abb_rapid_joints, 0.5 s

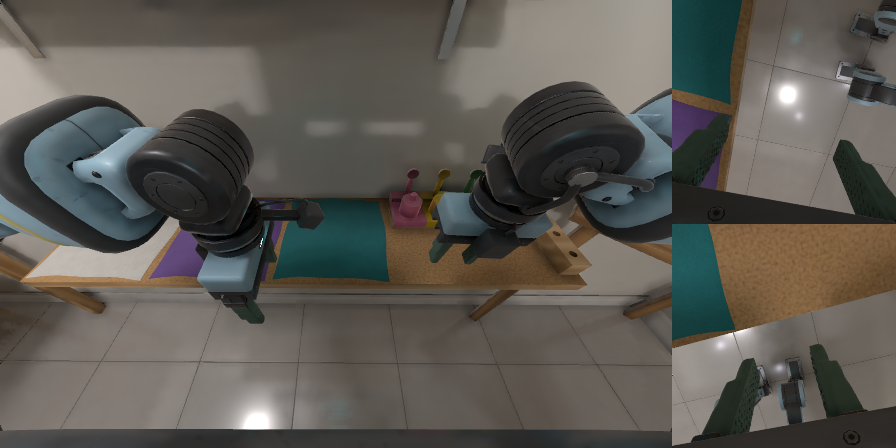R joints 126 48 -78 128 -88 98 -98, 428 -186 135, 12 0 -99, -4 -100 -1, 44. L joints 124 34 -79 128 97 -99 4, 384 111 122, 0 0 -100, -100 0 0, 88. Torso joints 289. Base. Head 0 49. Camera 227 0 437, 66 0 -75, 0 -100 0
T_ROB_R: MoveAbsJ [125.5,48.2,-77.8,128.3,-87.8,98.4,-97.7], vmax, fine, tool0;
T_ROB_R: g_MoveTo 43.6;
T_ROB_L: MoveAbsJ [124.0,34.3,-78.5,127.8,96.5,-99.1,3.8], vmax, fine, tool0;
T_ROB_L: g_MoveTo 87.7;
Set_torso [289.4];
Set_base [0.0,0.0,0.0];
Set_head [0.1,48.7];

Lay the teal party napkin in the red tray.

T_ROB_R: MoveAbsJ [124.5,42.9,-79.1,121.4,-89.1,98.7,-82.5], vmax, fine, tool0;
T_ROB_L: MoveAbsJ [122.6,33.6,-79.4,119.7,93.3,-99.1,-3.9], vmax, fine, tool0;
T_ROB_L: g_MoveTo 44.3;
Set_base [-0.1,0.1,0.0];
Set_head [0.1,48.6];
